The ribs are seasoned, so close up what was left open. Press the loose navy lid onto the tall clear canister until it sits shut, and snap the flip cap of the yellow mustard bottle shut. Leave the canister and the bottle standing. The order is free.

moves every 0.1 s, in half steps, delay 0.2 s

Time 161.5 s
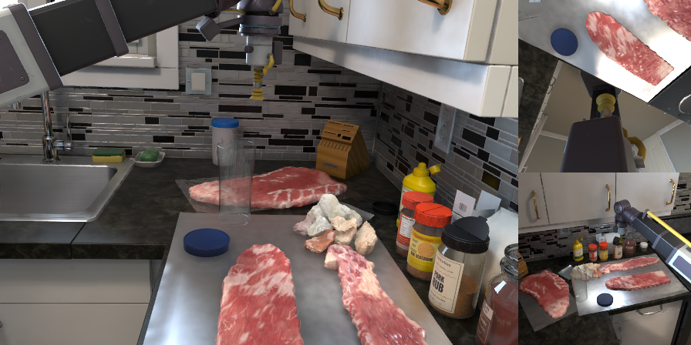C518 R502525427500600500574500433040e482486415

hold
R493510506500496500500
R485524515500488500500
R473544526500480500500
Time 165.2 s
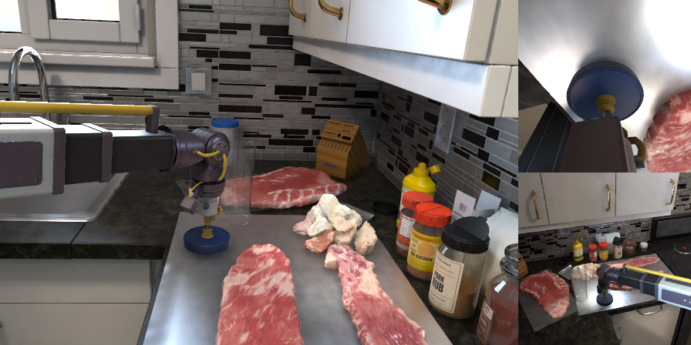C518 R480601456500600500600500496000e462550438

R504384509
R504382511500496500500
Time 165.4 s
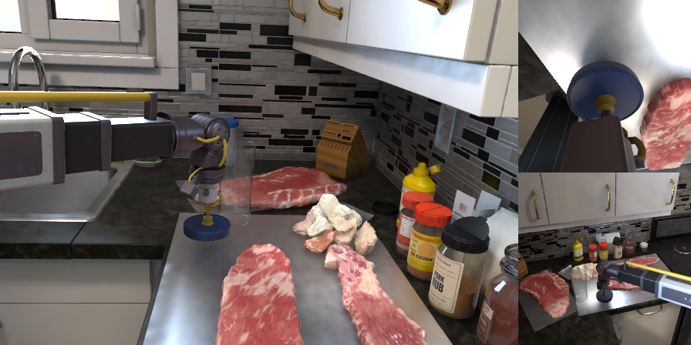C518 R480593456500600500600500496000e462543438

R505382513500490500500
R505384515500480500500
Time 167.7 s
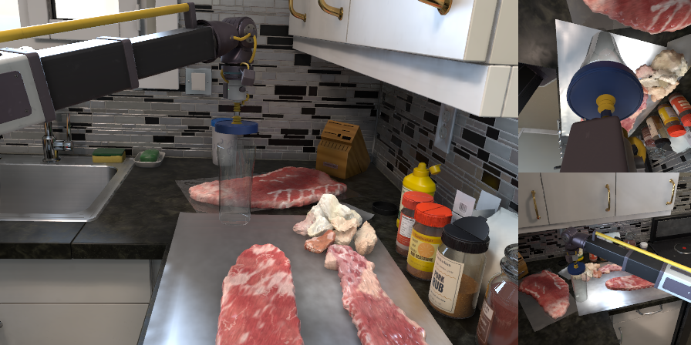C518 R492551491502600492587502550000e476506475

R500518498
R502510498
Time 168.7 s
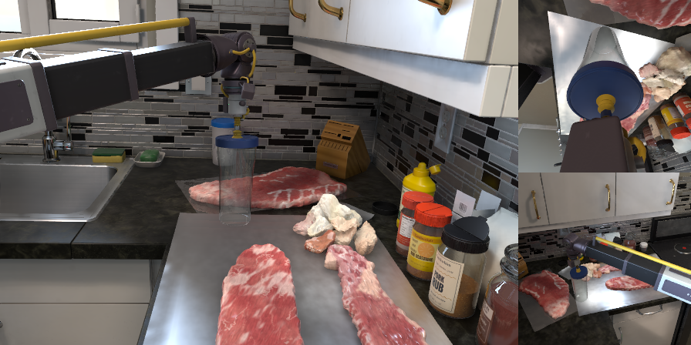C518 R493557488503599490587502550000e475513475

R502512500511500504500
R500514500507500503500
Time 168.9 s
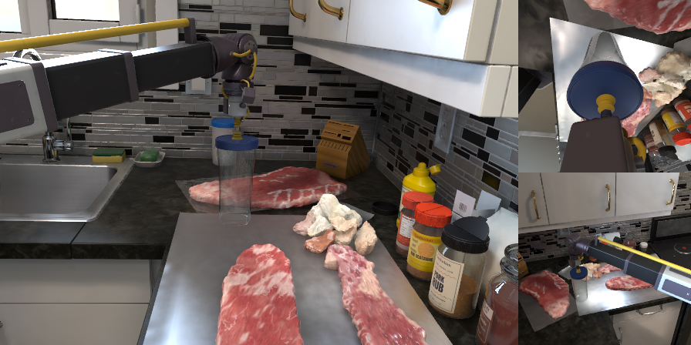C518 R493558488502600496587501550000e476513472

R498518502
R498520502
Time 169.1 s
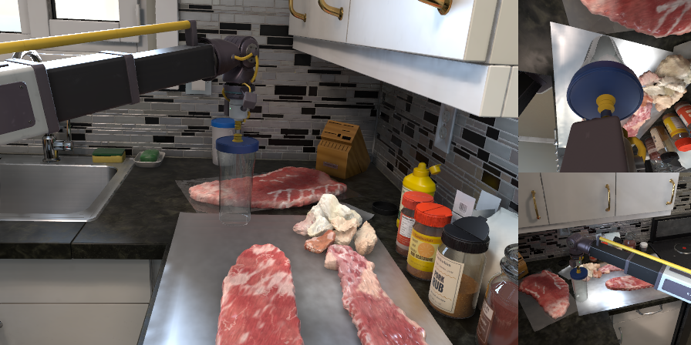C518 R493559488500600499587500550000e477514470

R500522502
R500528502
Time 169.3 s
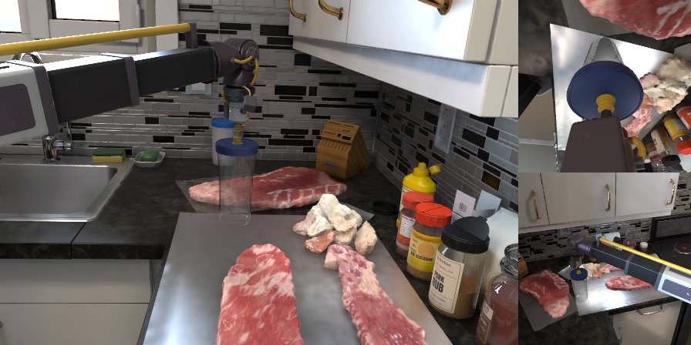C518 R493561488500600500587500550000e477515470

R500526502
hold
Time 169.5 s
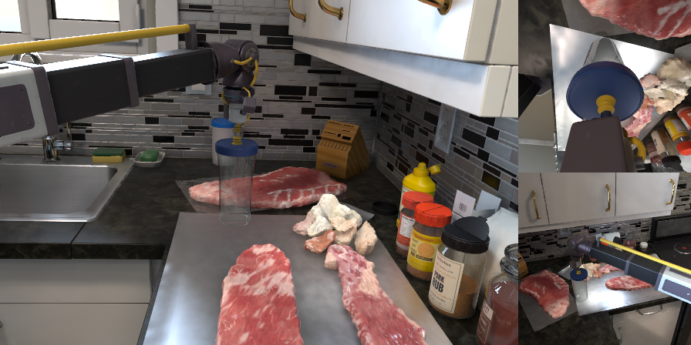C518 R493561489500600500587500550000e477516470

hold
hold
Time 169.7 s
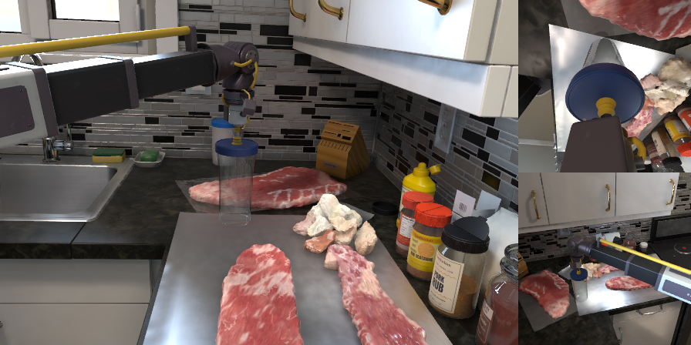C518 R493562488500600500587500550000e477517470

R500510500500500500530
R500502500
R500498502
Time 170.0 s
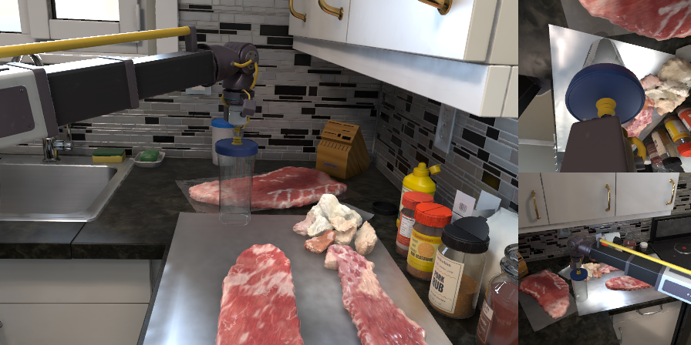C518 R493562488500600500587500550000e477517470

R500488502
R502474500
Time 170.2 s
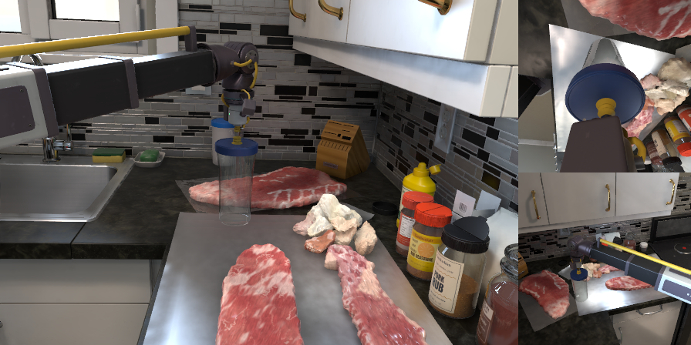C518 R493562488500600500587500550040e477517470

R506460499499498496500
R521450492503494485500
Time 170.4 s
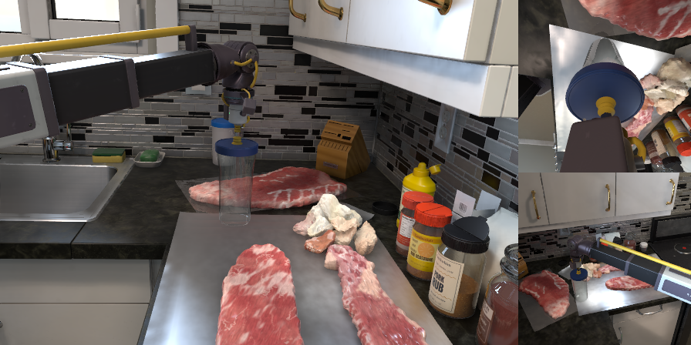C518 R493561489500600500587500550040e477516470

R537454484505488476500
R558474475506486470500
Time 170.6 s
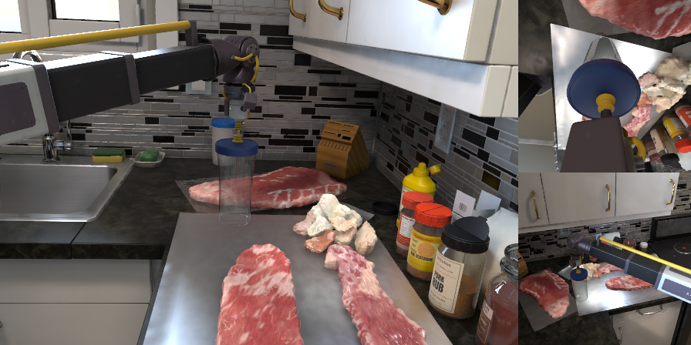C518 R493558489501600500587499550040e477513470

R573494470505486466500
R581508468507486464500
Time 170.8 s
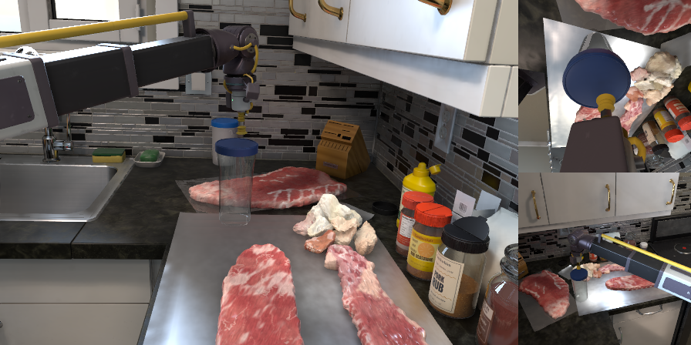C518 R496553487508600502584492553040e476509468

R581510467507484464500
R579510467507484464500
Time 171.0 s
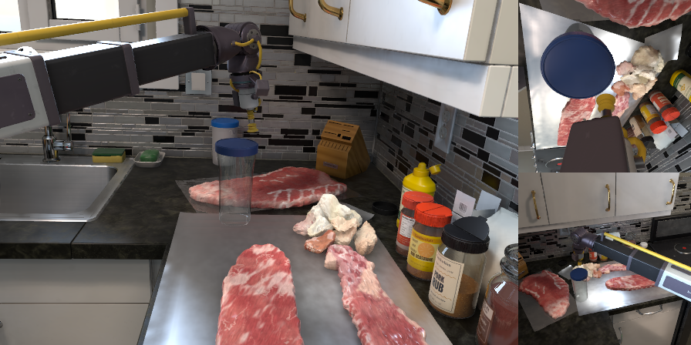C518 R503552484519598505580482557040e478509464

R579510467507484466500
R579510469507484466500
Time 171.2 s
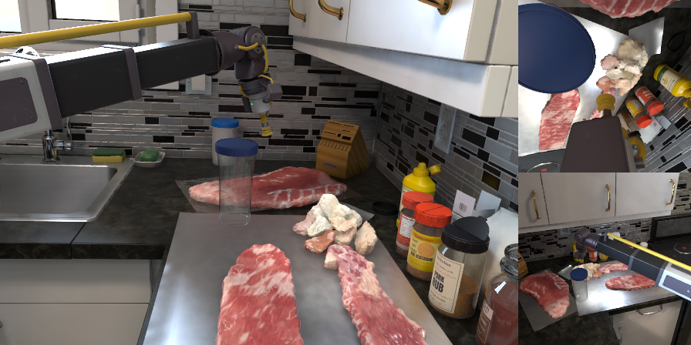C518 R511553481530595508574471560040e480511460

R581510468507486464500
R579510469507486464500
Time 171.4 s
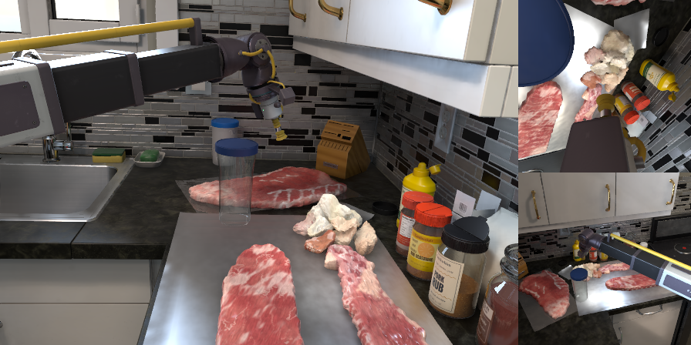C518 R519554478540591512567462563040e482514455

R579510467507486464500
R579510467507484466500
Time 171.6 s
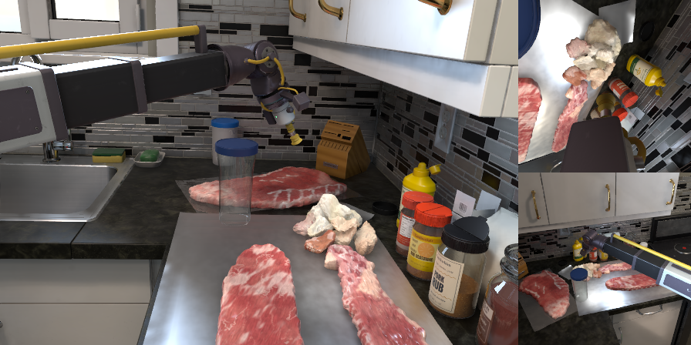C518 R527555475550585517559453566040e485517450

R581510467507484466500
R579510469509484465500
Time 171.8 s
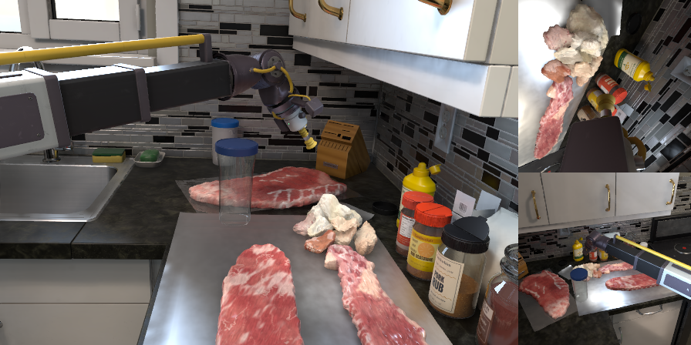C518 R534556472559578521550445567040e487520446

R580510471509486463500
R582510474507486464500
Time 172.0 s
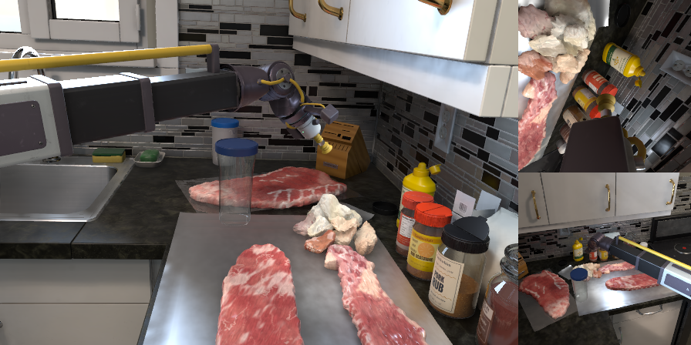C518 R542557469566571526539438568040e491524441

R584510480507486464500
R585512488507486468500
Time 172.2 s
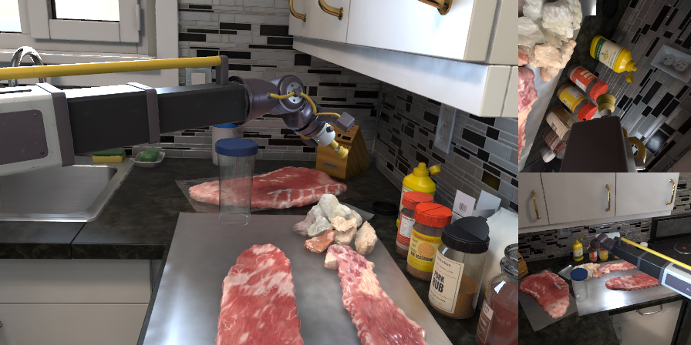C518 R550558466572562532528432568040e495529436

R587512496506488472500
R591512507504492481500
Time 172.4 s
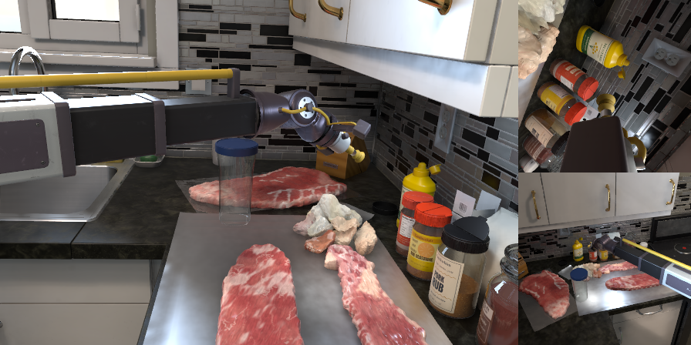C518 R558559464577552536516428568040e500534432

R591512515
R574510519
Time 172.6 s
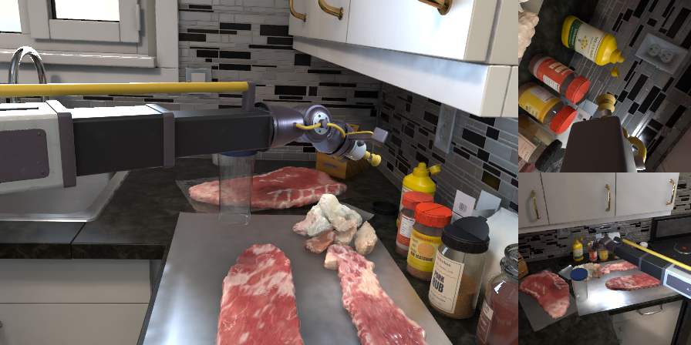C518 R567560463580543541506425566040e507539430

R551506518
R525502511
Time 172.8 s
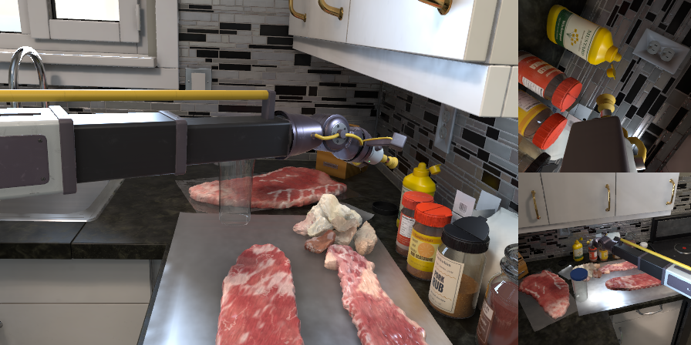C518 R576561465581540543502425566040e515541431

R509500504
hold
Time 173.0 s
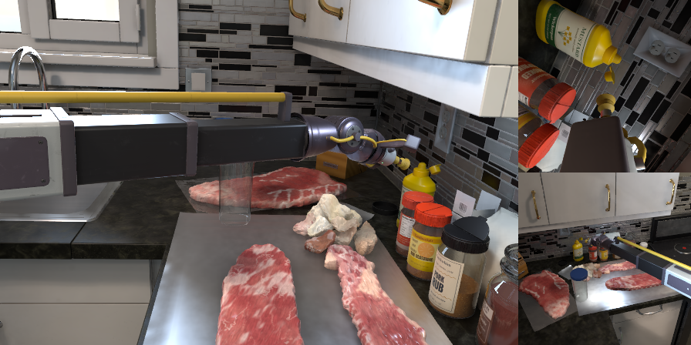C518 R582562466581540543502425566040e521542433

R500500498
hold
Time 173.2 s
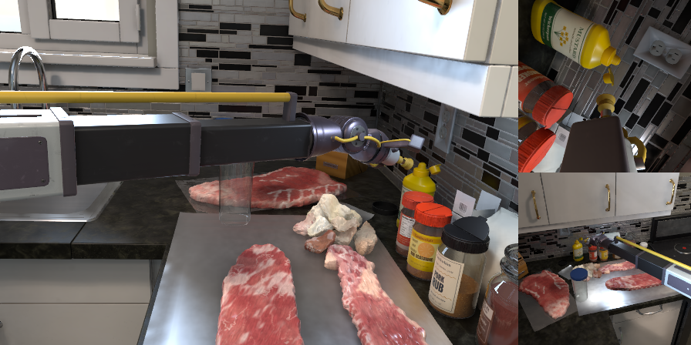C518 R583562467581540543502425566040e522542434

R508506500498500502500
R524518499495498507500
R543530499493500514500
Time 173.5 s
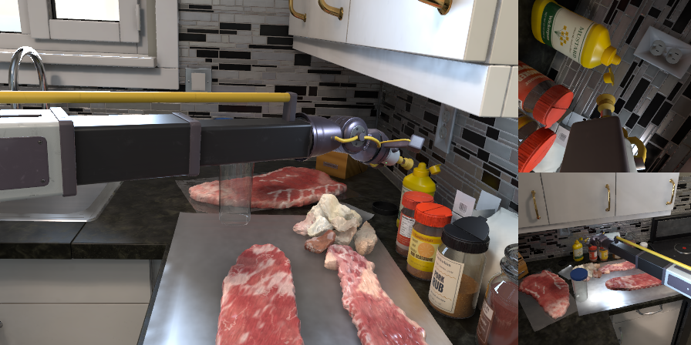C518 R583562467581540543502425566040e522542434

R555538499490500519500
R556538502490500519500
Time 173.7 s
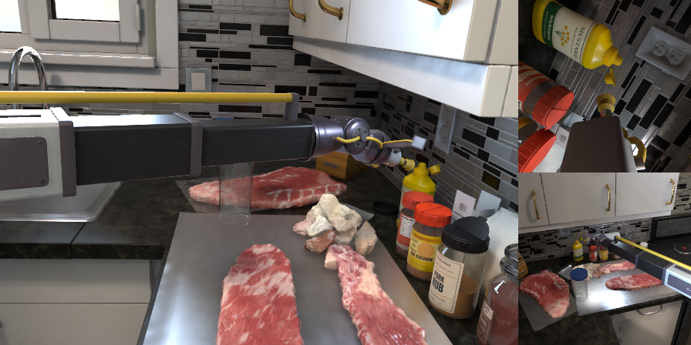C518 R584564467581542542503426567040e524542434

R550532506491500516500
R545520511494500511500
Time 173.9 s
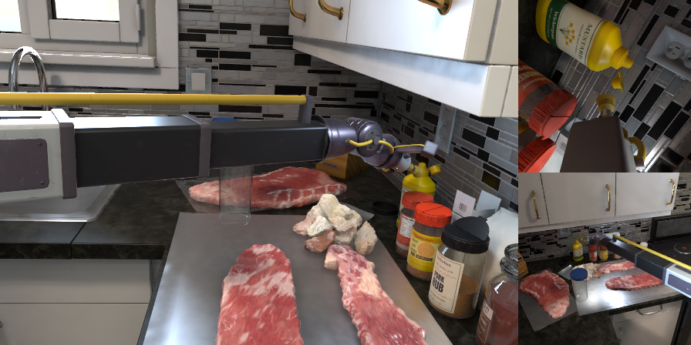C518 R590567467578548541508428569040e530543435

R538510516
R530498514500500500500
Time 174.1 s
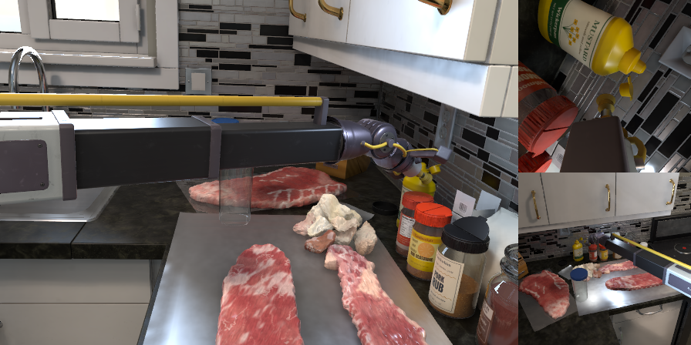C518 R595571467575553539512431571040e537544436

R518486506503500493500
R508474500506500489500
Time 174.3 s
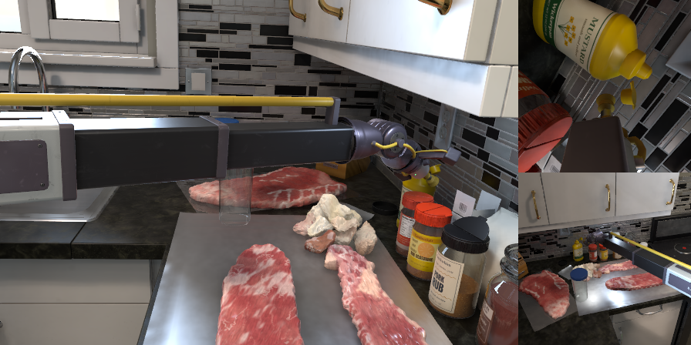C518 R599572469574556539513432572040e542544438

R504470499507500486500
R503470505507500486500
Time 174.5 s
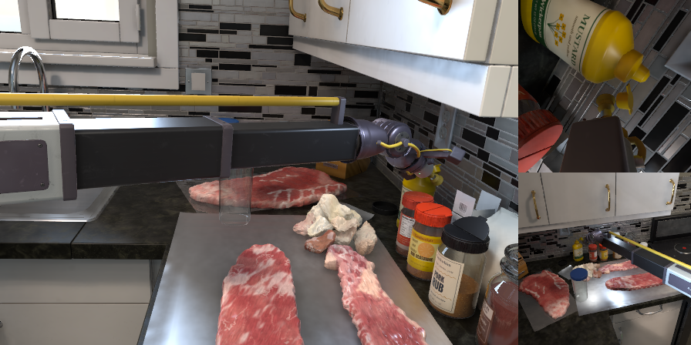C518 R601571470574554539512431572040e543544439

R500474510507500486500
R499476515507500486500
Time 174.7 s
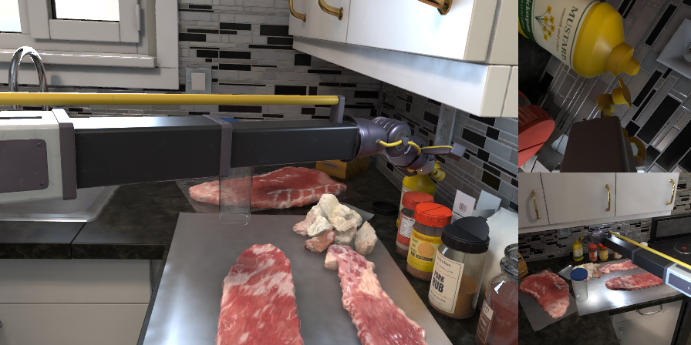C518 R602568469577550540509429570040e543543438

R497478515506500489500
R496480519504500491500
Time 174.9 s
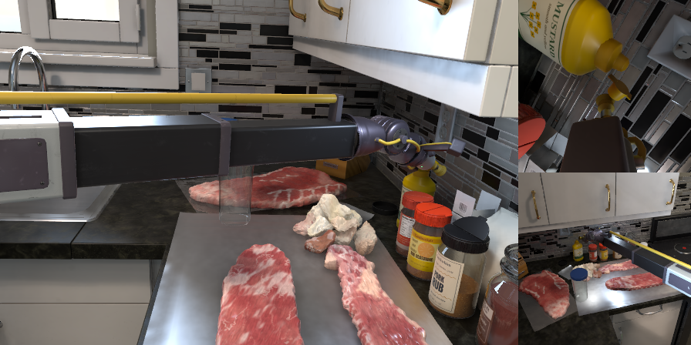C518 R602565470579545541506427568040e542542438

R492482522505500493500
R491488524503500495500
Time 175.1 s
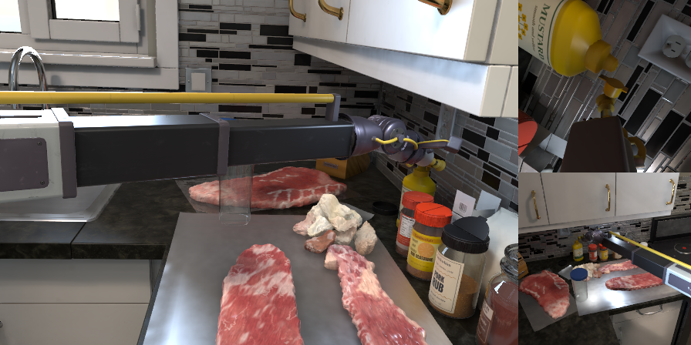C518 R602563472581541542503426567040e541542439

R489492525
R489496527
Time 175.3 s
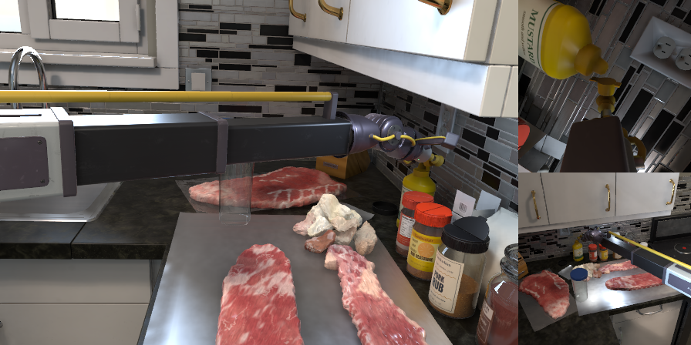C518 R601561474582538543501425566040e540542441

R489500527
R491506524
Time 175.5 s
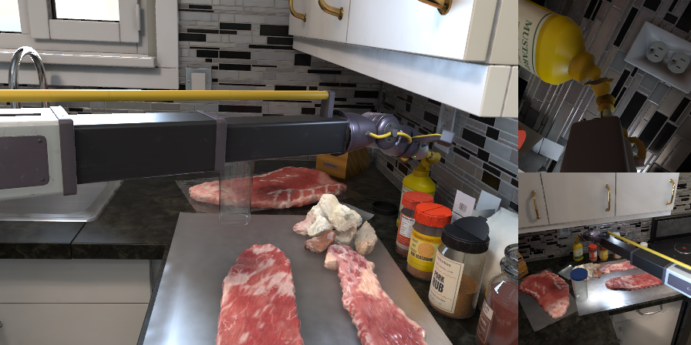C518 R600560476582538543500424565040e539541443

R490510522498500502500
R491512516497500505500
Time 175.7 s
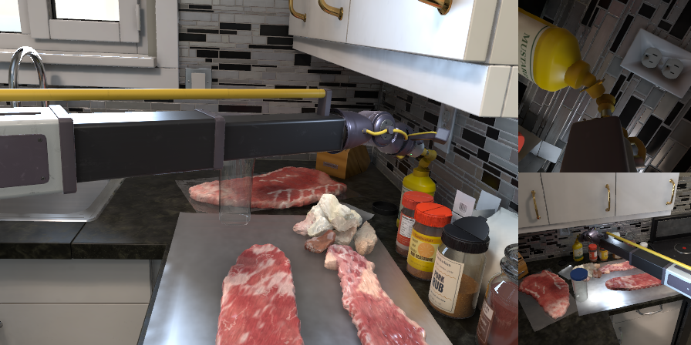C518 R599560479582537543500424565040e538541445

R496512509497500505500
R498510502499500504500
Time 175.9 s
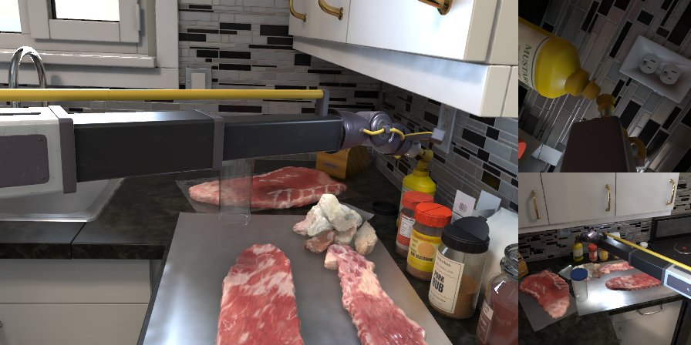C518 R598561481582538543501425566040e537542447

R500508502
hold
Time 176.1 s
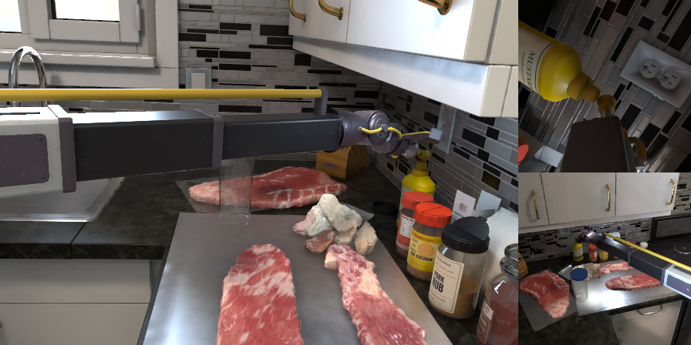C518 R597562482581540542502425566040e537542449

hold
R495490497502500498500
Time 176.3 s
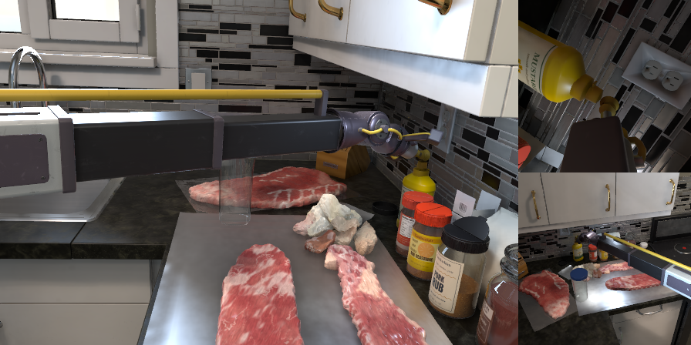C518 R597563482581541543503425566040e537542449

R486480493503500493500
R466480483
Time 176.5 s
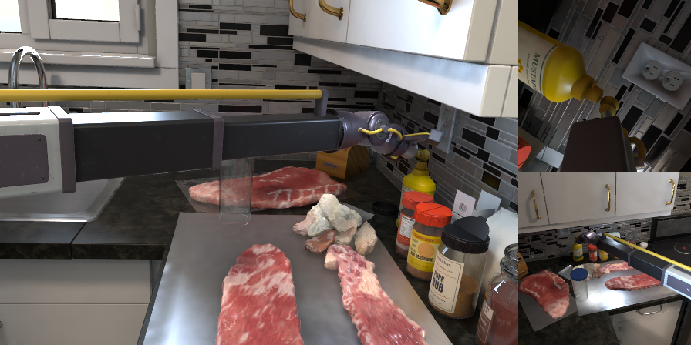C518 R597563482581541543503425566040e537542449

R445488471
R426496460
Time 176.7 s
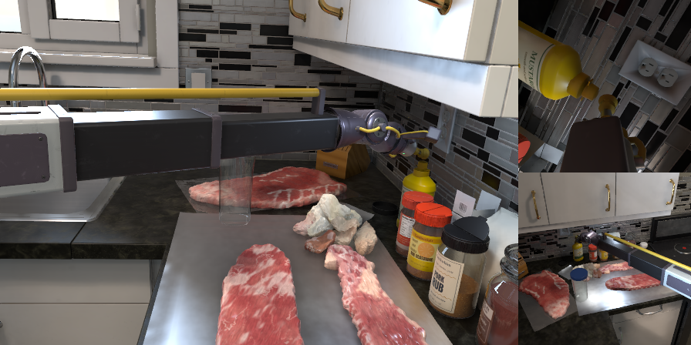C518 R596560481582538543501425566040e536541448

R417498454
R419500456
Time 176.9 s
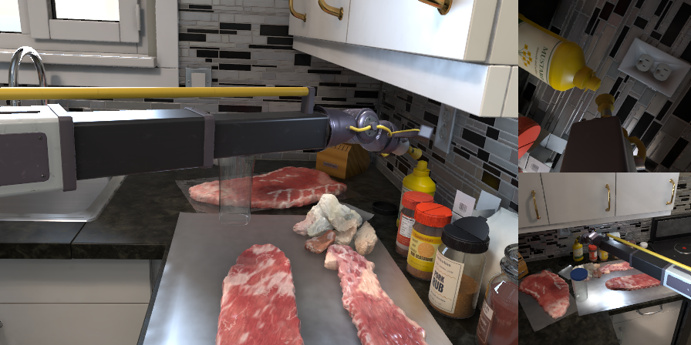C518 R590560478582538543500424566040e531541445

R429500462
R445500473
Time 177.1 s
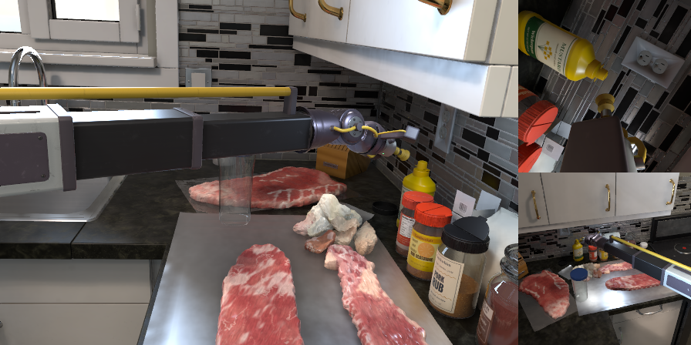C518 R581559474582538543500424566040e523541441

R461500480
R479500490
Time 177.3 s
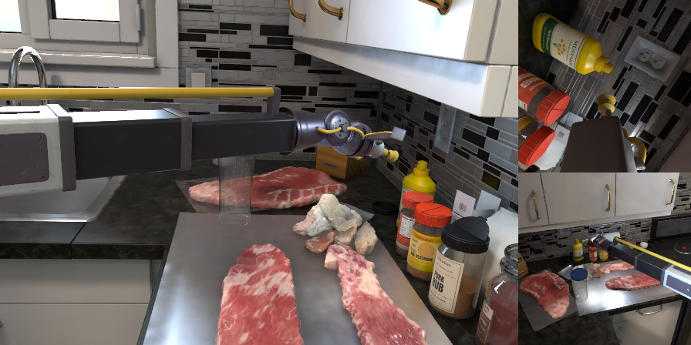C518 R575560470582538543500424565040e515541437

R493500495
hold
